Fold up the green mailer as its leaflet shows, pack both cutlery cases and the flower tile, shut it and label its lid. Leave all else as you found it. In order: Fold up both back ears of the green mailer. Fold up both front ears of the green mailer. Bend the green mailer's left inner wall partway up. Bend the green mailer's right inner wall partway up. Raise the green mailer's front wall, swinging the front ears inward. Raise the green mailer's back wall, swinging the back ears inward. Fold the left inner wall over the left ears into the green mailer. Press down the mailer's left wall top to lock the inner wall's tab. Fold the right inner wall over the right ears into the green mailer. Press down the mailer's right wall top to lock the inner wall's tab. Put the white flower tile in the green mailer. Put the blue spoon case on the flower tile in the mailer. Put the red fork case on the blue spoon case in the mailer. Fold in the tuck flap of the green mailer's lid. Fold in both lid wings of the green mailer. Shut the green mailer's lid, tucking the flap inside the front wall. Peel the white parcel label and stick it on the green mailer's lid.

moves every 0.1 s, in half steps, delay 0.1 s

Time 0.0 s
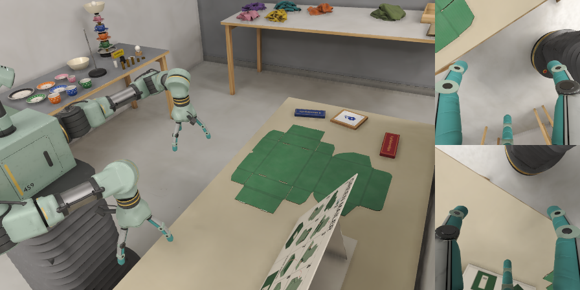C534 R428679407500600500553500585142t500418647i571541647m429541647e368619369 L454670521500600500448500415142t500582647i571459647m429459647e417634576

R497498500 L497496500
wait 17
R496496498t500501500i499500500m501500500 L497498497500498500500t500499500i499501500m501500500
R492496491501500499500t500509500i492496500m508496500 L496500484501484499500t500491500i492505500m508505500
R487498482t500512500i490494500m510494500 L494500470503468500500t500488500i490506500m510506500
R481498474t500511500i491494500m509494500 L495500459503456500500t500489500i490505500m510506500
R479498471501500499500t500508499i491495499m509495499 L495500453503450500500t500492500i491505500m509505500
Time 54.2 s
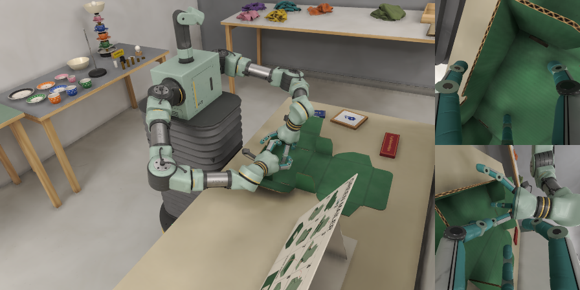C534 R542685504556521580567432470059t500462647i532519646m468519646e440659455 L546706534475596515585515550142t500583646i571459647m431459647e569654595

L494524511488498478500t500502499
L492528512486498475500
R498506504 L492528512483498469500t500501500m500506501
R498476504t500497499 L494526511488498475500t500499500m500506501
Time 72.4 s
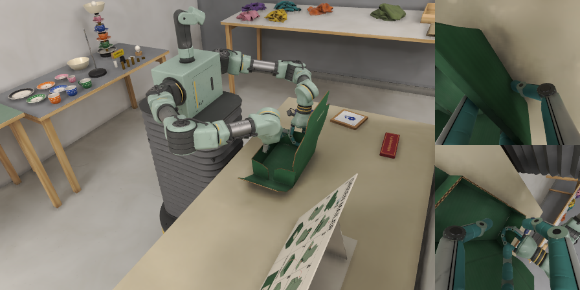C534 R535676519513574566538435566059t500462647i532519646m468519647e461626459 L571707547491598485552518583004t500514643i505494642m495494641e578656626

hold
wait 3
R497498503
R496498504
hold
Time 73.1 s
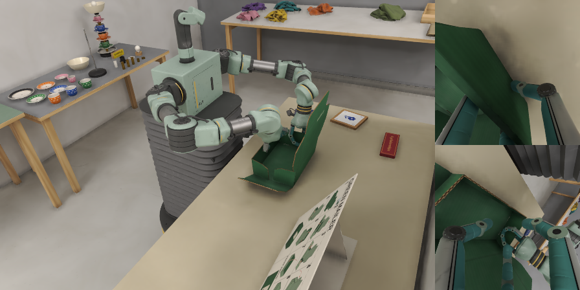C534 R535676519513575565537436567059t500462647i532519646m468519647e461626459 L571707547491598485552518583004t500514643i505494642m495495641e578656626

hold
hold
R498498507489490494500t500505500i497498500m504498500
R498496515478480488500i496498500m505497500
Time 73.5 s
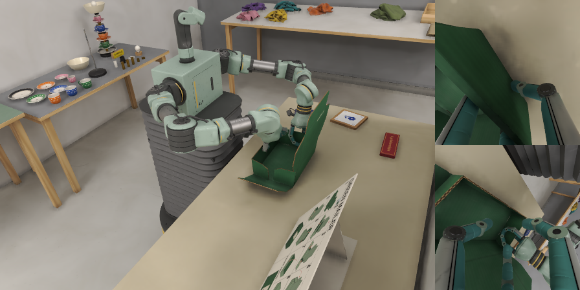C534 R535676519513575564537436568058t500463647i532518646m468518647e461626459 L571707547491598485552517583004t500514643i505494642m495495641e578656626

R496496522467470481500t500505500i496498500
R496496525463468480500t500505500i496498500m505497500
R496496525463468480500t500505500i496498500m505497500
R496496522463468480500t500505500i496498500m505497500
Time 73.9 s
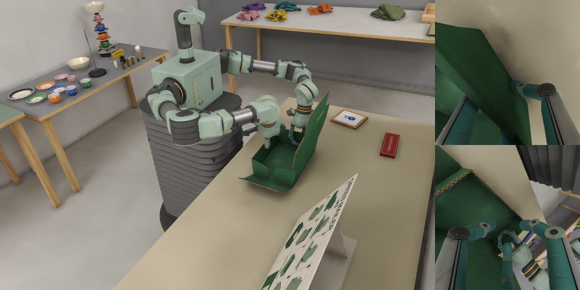C534 R535676522512585551518447583045t500470647i527516646m474515647e464619461 L571707547491598485552518583004t500514643i505495642m495495641e578656626

R496496522463468480500t500505500i496498500m505497500
R496496522461468481500t500505500i496498500m505497500
R495496524463468480500t500505500i496498500m505497500
R495496524463468480500t500505500i496498500m505497500
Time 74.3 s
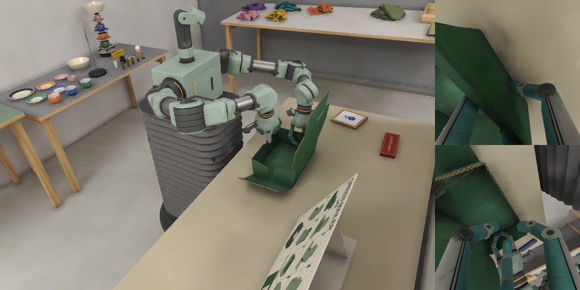C534 R534676525514593535498465594033t500476647i522513646m480512647e468612465 L571707547491598485552517583004t500514643i505495642m495495641e578656626

R495498524463468480500t500505500i497498500m505497500
R495498524463468480500t500505500i497497500m505497500
R495498524461468481500t500505500i496497500m505497500
R492498524464468481500t500505500m505497500
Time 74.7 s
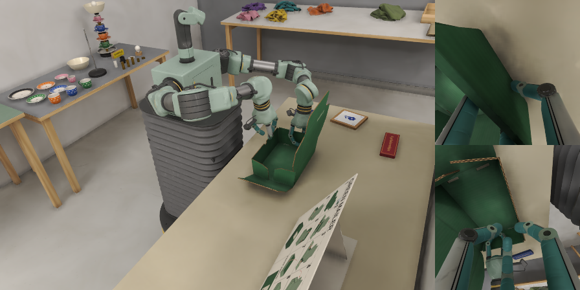C534 R534676528520597516476489596020t500483647i518510646m486508647e472605470 L571707547491598485552518583004t500514643i505495642m495495641e578656626

R493498522464468481500t500505500i496498500m505497500
R493498522463468480500t500505500i496498500m505497500
R493498522463468480500t500505500i496498500m505497499
R493498525463468480500t500505500i496498500m505497499
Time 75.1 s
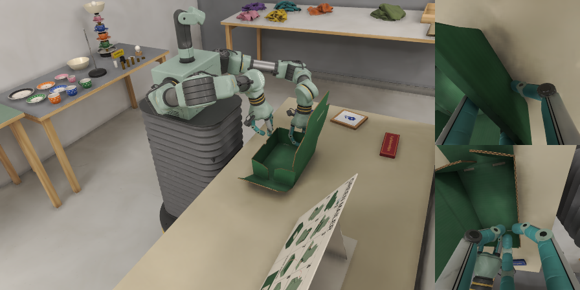C534 R533676531528596503461509592010t500488647i514508646m491505647e476597477 L571707547491598485552518583004t500514643i505494642m495495641e578656626

R495498524463468480500t500505500i496498500m505497500
R497500530464470481500t500505500i496498500m504498500
R513502547471476486500t500505500i496498500
R533508572481484491500t500504499i496497500
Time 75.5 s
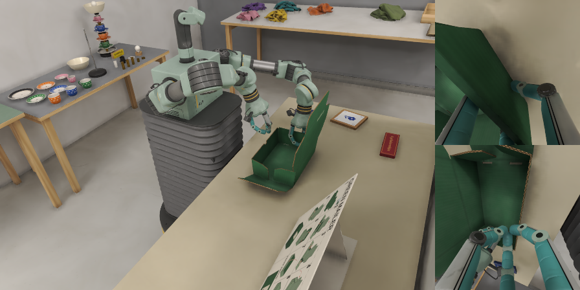C534 R534676535538592490449530580002t500493648i510506647m494504648e482591486 L571707547491598485552518583004t500514643i505495642m495495641e578656626

R559518592490490495500i496497500e588506596
R579530601i495497500
R591540603i496498499
R593542596t500506497i495497497m507495496
